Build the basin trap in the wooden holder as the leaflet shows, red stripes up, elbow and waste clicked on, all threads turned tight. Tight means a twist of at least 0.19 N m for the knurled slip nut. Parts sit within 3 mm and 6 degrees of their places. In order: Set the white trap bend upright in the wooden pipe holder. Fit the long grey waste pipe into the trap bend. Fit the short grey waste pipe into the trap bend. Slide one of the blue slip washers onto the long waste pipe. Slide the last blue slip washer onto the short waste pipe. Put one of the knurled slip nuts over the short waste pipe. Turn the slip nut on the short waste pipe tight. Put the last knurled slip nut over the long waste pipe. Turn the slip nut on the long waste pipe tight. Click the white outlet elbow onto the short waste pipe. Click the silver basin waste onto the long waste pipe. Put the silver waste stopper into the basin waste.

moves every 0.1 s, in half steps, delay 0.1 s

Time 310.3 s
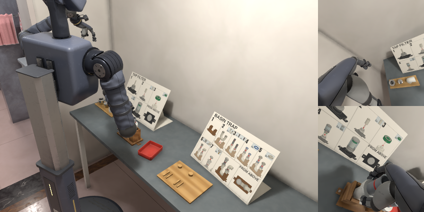C529 R451710592500600502580499560044t520518624i524574625m506578625r490543556l478542551e465676503 L389613652500600500452500413096t515512623i523395624m506394625r490460567l478461560e306603626

Rt501498500i500502500m500502500 L521572504498506497500t500492501i500510500m500512500
Rt501497500i499503500m500503500 L525590506498508494500t500494500m500505500
Rt500497500i499503500m500504500 L528598507498510494500t500497500m501500500
R500498500t498492500i499509500m500507500r500498502l500499501 L528598507498510494500t500485501i499506500m500505500r500500499l500500499
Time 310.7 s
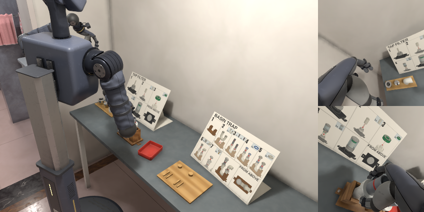C529 R451710592500600501581499559049t521515624i525577625m506581625r490543556l478542551e465676503 L393627653503600498448500415077t515500624i524409626m506408625r490460566l479461560e304609624

R498482501t496493500m500504500r500499504l501498505 L529598508497510492500t500497500i500501500m500501500r500499500l500499500
R498456501t496496500i500505500m500501500r500497505l500499504 L529600508495510494500t500501500i500499500m500502500l500500501
R500436500r500499506l501498504 L530600507496508495500r500500501l500500501
R500426500t498501500l501498503 L530600507498508494500e508534494
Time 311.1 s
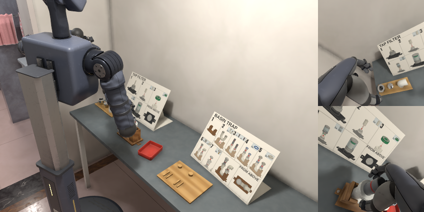C529 R451706592500600501581499559063t517508624i524586625m506586625r490541560l478540555e465676505 L399649655507600495441500419068t515494625i524411626m506410625r490459566l479461560e304617622

R503420500r500501503l501499503 L528600507497510492500
R506420498500498500500r500500502e509494536 L526600508495510494500
R530448490502492503500r500500502 L526600505496508495500
R564490479505484506500l500500501 L526600505496508495500
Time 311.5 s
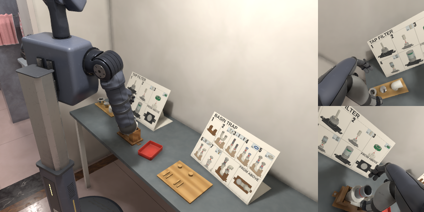C529 R452687591499600502580499560062t515508624i524586625m506585625r490540565l479539558e467675510 L406674657511599491435500424072t515497625i524410626m506410625r490460566l478461560e308628620

R589516468508476507500l500500501 L528600504496510495500
R595520463509472508500l500500501 L530598503496510495500
R593508460507470510500e594446399 L526598501496508495500
R587490459505468506500e597430406 L522600503496508495500
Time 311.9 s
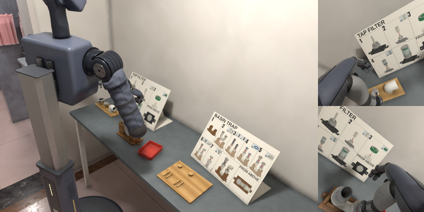C529 R468689586494600506570500571062t515509624i524586625m506585625r490540566l479539559e480671495 L412693658513598487430500428072t515497625i524410626m506410625r490460566l478461560e313635619

R580472460501468504500e592420426 L521602504496508495500
R573456460494470502500e586416445 L520600503496508495500
R571450461487474500500 L514584502498506497500
R573452464480478497500 L508564501499504498500
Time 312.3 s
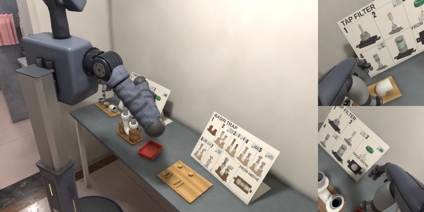C529 R488683576490599502549503587062t515509624i524586625m506585625r490540566l479539559e505649477 L417717658515597482425499434072t515497625i524410626m506410625r490460566l478461560e325645617

R565466470478484497500 L503538500
R553482480480490497500
R532494489489494498500
R512498496
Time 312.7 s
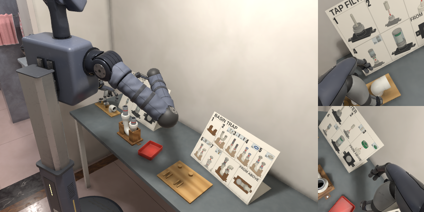C529 R500677571492599488540514591062t515509624i524586625m506585625r490540566l479539559e512640477 L418724658515597481424499435072t515497625i524410626m506410625r490460566l478461560e327647617

hold
hold
L500514500t500499500i500501500m500502500
L500530500t500496500i500504500m500505500
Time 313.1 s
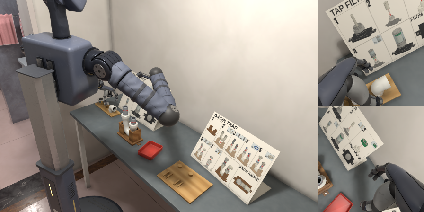C529 R502676570493599486539516591062t515509624i524586625m506585625r490540566l479539559e513639477 L418724658516597482424500434072t515497625i524410626m506410625r490460566l478461560e327647617

L502538499499500498500m500505500
L501536502t500496500i500504500m500505500
L500532500t500496500i500504500m500505500
L500530500i500504500m500505500
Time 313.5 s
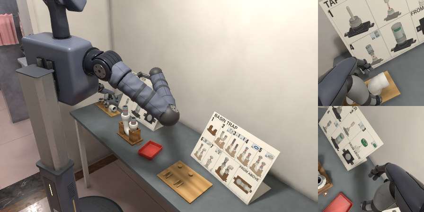C529 R502676570493599486539516591062t515509624i524586625m506585625r490540566l479539559e513639477 L418731658516597481424500435063t515493625i524414626m506415625r490460566l478461560e330649616

L500522500t500497500i500504500m500505500
L498514501t500496500i500505500m500505500
L500508500i500505500m500505500
Lt500496500i500505500m500505500
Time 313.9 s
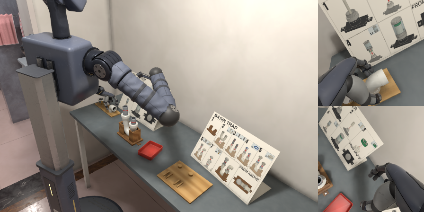C529 R502676570493599486539516591062t515509624i524586625m506585625r490540566l479539559e513639477 L418736658516597481424500434054t515489625i524419626m506421625r490460566l478461560e333651615

Lt500496500i500505500m500505500
Lt500496500i500506500m500505500
Lt500495500i500506500m500505500
Lt500495500i500506500m500505500
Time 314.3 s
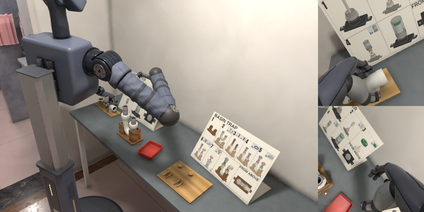C529 R502676570493599486539516591062t515509624i524586625m506585625r490540566l479539559e513639477 L418737658516597481424500434042t515484625i524426626m506428625r490460566l478461560e333651615

Lt500495500i500506500m500501500
Lt500495500i500506500
Li500502499m500503499
Lt500489498i499505498m500507498r500500498l501500498
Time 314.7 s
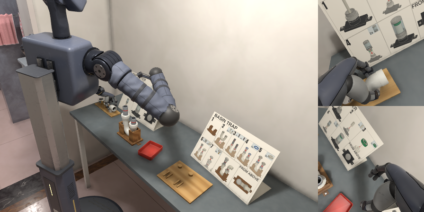C529 R502676570493599486539516591062t515509624i524586625m506585625r490540566l479539559e513639477 L418737658516597481424500434034t515480625i524432626m506430626r490460566l478461560e333651615

Lt501482495i499509497m500510496r500500497l501500497
Lt502480494i499510497m500511496r500500497
L499496498t502479494i499511497m499512496r500500497l501500497e496492505
L499472498t502480495r500500497
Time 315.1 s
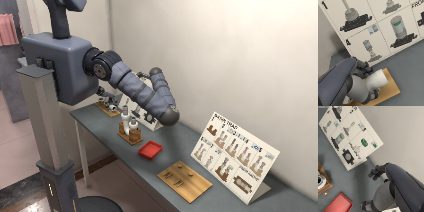C529 R502676570493599486539516591062t515509624i524586625m506585625r490540566l479539559e513639477 L418737658516597481424500434031t515478624i524433625m507431625r490460564l479461558e333651615

L504446495r500500497l501500498
L521434479r500500497l500500498
L541434459
L553438445501502502500r500499497l500500498
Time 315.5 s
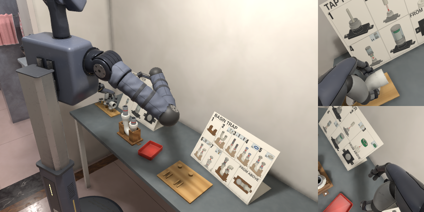C529 R502676570493599486539516591062t515509624i524586625m506585625r490540566l479539559e513639477 L420727656516597481425500434031t515478624i524433625m506431625r490460560l479461555e329648616

L559442438
L559442433501504502500
L555442433r500499499l500499499
L552442433500502500500
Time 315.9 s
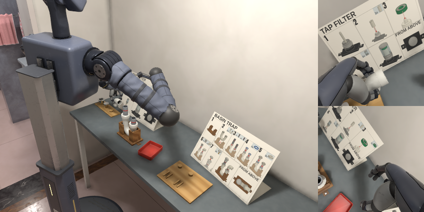C529 R502676570493599486539516591062t515509624i524586625m506585625r490540566l479539559e513639477 L432714643515597482423500436031t515478624i524433625m506431625r490459558l479461553e330650615

L551442431500502500500
L550440430r499499499l500499499
L547440429501502502500
L544442426e544506502
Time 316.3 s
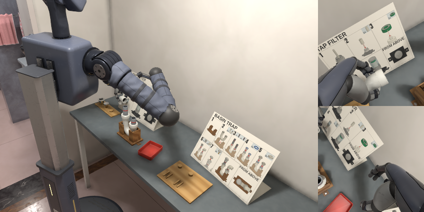C529 R502676570493599486539516591062t515509624i524586625m506585625r490540566l479539559e513639477 L443701629515597482423500436031t515478624i524433625m506431625r490458557l478460552e337652614

L541444421
L538448418
L537452417501500502500
L536460412
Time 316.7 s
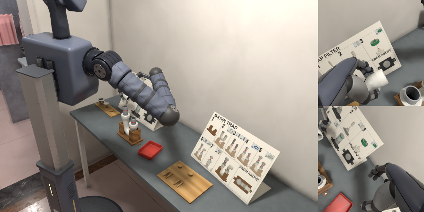C529 R502676570493599486539516591062t515509624i524586625m506585625r490540566l479539559e513639477 L454688610514598483423500437031t515478624i524433625m506431625r490458556l478459551e350656612

L536468408
L535482403501498502500
L535496403e564518462
L537514407500496500500e559518455
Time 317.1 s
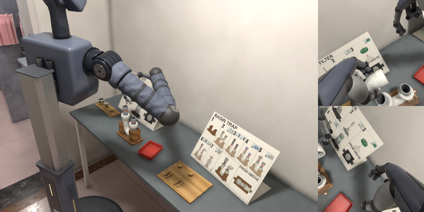C529 R502676570493599486539516591062t515509624i524586625m506585625r490540566l479539559e513639477 L461682592513598484423500436031t515478624i524433625m506431625r490458556l478459551e361659607

L536526415
L524534439498498501500
L513536468
L503524488
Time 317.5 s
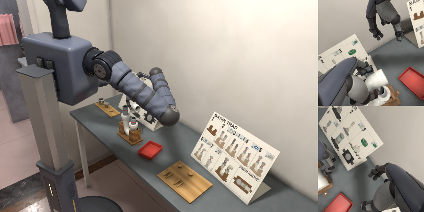C529 R502676570493599486539516591062t515509624i524586625m506585625r490540566l479539559e513639477 L468687575513598484425500434031t515478624i524433625m506431625r490458556l478459551e371663598

L499508498
hold
L500500500
L502502499502498499500t503476494i498512497m500513496r500499500l500499500
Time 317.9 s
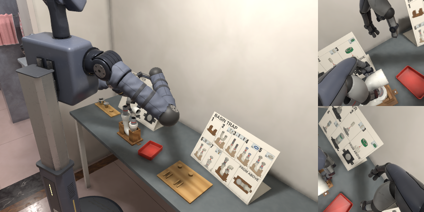C529 R502676570493599486539516591062t515509624i524586625m506585625r490540566l479539559e513639477 L468690573513598484425499434031t515478624i524433625m506431625r490458556l478459551e371664596

L500514500503498498500t504467489i497517495m500517494
L497526500503498498500t504465488i497518495m500518493
L497530502i498518494
L498526501502500499500t504464487
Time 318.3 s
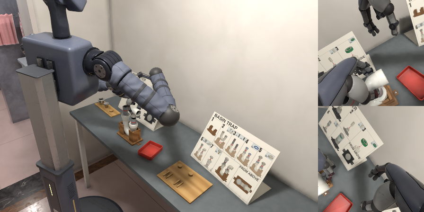C529 R502676570493599486539516591062t515509624i524586625m506585625r490540566l479539559e513639477 L469693573514598486426501433030t516478624i523434625m507432625r490457556l478458551e370665595

L498520501
L500518500
L500520500e497500502
L498518501
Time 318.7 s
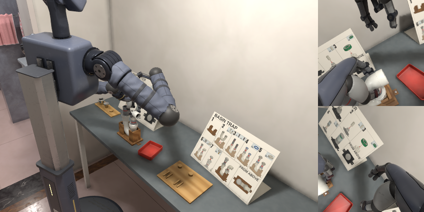C529 R502676570493599486539516591062t515509624i524586625m506585625r490540566l479539559e513639477 L468698573515598486426502433030t516478624i524434625m507432625r490457556l478458551e369666594

hold
hold
L500500500
hold
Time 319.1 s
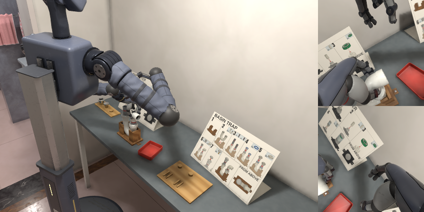C529 R502676570493599486539516591062t515509624i524586625m506585625r490540566l479539559e513639477 L468701574515598486426502433030t516478624i524434625m507432625r490457556l478458551e368666595

hold
L500506500
L500512500
L500514500
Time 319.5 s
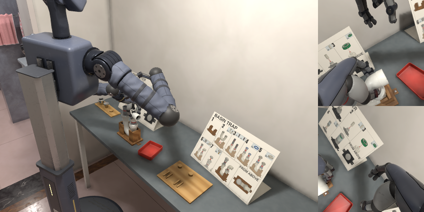C529 R502676570493599486539516591062t515509624i524586625m506585625r490540566l479539559e513639477 L468701574515598486426502433030t516478624i524434625m507432625r490457556l478458551e368666594

L498516501
L497518502
L495520504
L495522504
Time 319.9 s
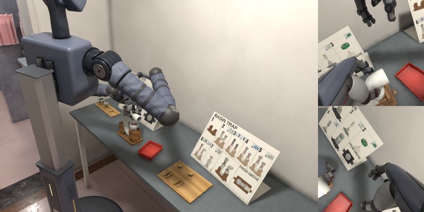C529 R502676570493599486539515591062t515509624i524586625m506585625r490540566l479539559e513639477 L469702573516598486425503433029t518477624i524434625m508432625r490457556l478458551e368666594

L494524505
L494524505
L494526505
Lt499468488i498514495m498517494r500500499
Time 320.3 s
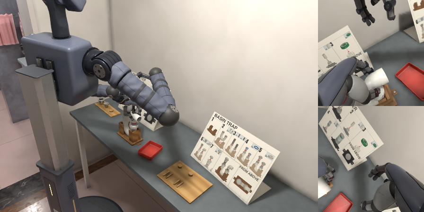C529 R502676570493599486539515591062t515509624i524586625m506585625r490540566l479539559e513639477 L469704573516598486425503434025t519475624i523437624m508433624r490457556l478458551e368666593

L492518503
L492518503
Lt498470489
hold
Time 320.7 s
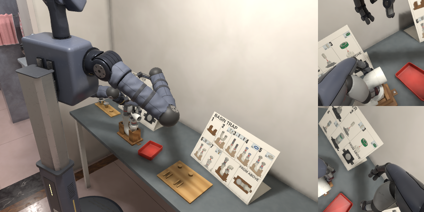C529 R502676570493599486539515591062t515509624i524586625m506585625r490540566l479539559e513639477 L469705573517598487425504434022t519473623i523437624m508434624r490457556l478458551e367667593

hold
L492520503
L491526504t497471489
L491528504
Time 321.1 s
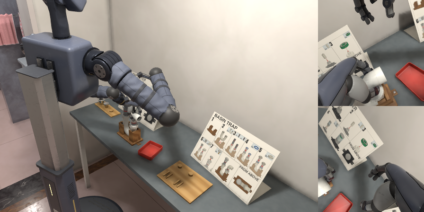C529 R502676570493599486539515591062t515509624i524586625m506585625r490540566l479539559e513639477 L470705573517598487425504433022t519472623i523437624m507434623r490457556l478458551e368667593

L491530504t500471488m498515495
L491532504
L489534506
L488536507
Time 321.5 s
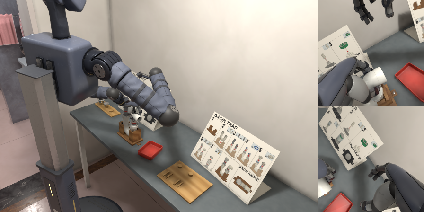C529 R502676570493599486539515591062t515509624i524586625m506585625r490540566l479539559e513639477 L470706573518598487425505434021t520471623i523438624m507434622r490457556l478458551e367667592

hold
L488536507
L488538507
hold
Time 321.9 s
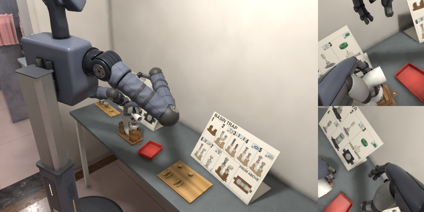C529 R502676569493599486539515591062t515509624i524586625m506585625r490540566l479539559e513639477 L470706573518598488425505434020t520471622i523438624m507434622r490457556l478458551e367667592

L486538508
hold
Lt495480493i499508498m499522492
hold
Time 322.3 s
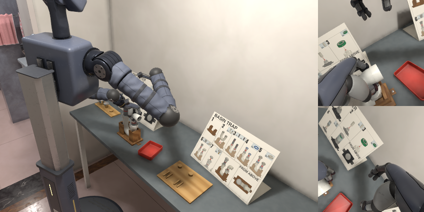C529 R502676570493599486539515591062t515509624i524586625m506585625r490540566l479539559e513639477 L470709572517598487425504434009t523462620i522445622m506433624r490457556l478458551e367667592

hold
hold
L493502508498498501500
L488504511500498503500
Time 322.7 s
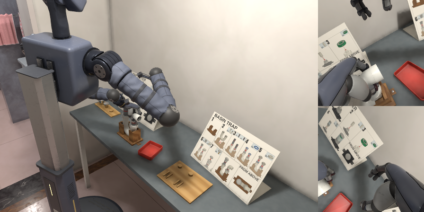C529 R502676570493599486539515591062t515509624i524586625m506585625r490540566l479539559e513639477 L470709572517598486425504434009t523463621i522445622m507434624r490457556l478458551e367667592

L487502512
L487496510498498504500
L489494508
L492492506
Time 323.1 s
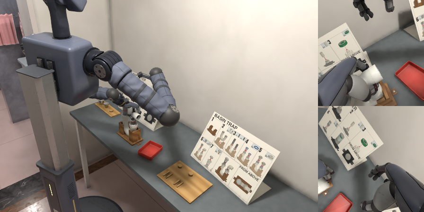C529 R502676570493599486539516591062t515509624i524586625m506585625r490540566l479539559e513639477 L469707573517598486426503433009t522463621i522446622m507434625r490457556l478458551e366667593

L495488504498498501500
L496484501
L494484499
L496484501
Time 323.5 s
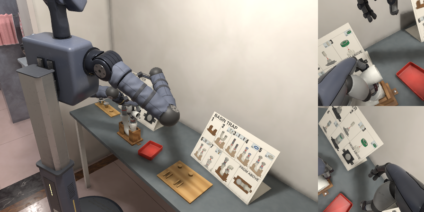C529 R502676570493599486539516591062t515509624i524586625m506585625r490540566l479539559e513639477 L468705574517597485426503432009t522464621i522446622m507434625r490457556l478458551e366667593

L496484501498500501500i500506498m498521490
L497484500
hold
hold
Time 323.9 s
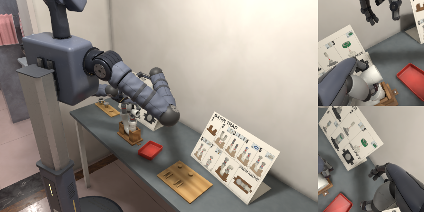C529 R502676570493599486539516591062t515509624i524586625m506585625r490540566l479539559e513639477 L468702575518597485426503432009t522464621i523446623m508434625r490457556l478458551e365667593

hold
L496498498500504503500
L496498498500508503500
L497498500500508500500
